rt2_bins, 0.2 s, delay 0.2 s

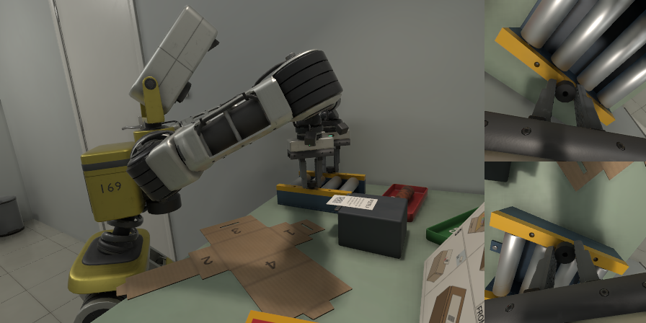R 423 -113 74, 0 0 -100, -97 24 0, 26. L 546 -12 74, 0 0 -100, -93 37 0, 26. Base. Camera 80 -738 301, 24 95 -21, 96 -26 -9

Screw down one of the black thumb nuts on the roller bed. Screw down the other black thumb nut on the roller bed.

0 128 127 128 128 128 218 160 128 128 128 128 128 216 160 128 128 128
